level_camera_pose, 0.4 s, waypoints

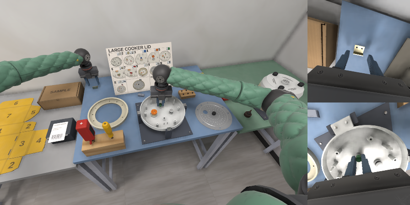R 40 605 530, 0 100 0, 100 0 5, 17. L -420 643 753, 0 100 0, 97 0 25, 54. Base. Head -10 48. Camera 689, 0 75 67, 100 0 0
R510651383500600500600500505017 L395661438500600500597500525054 B500500500 E500500

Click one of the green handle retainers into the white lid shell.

R510653383500600500600500505000
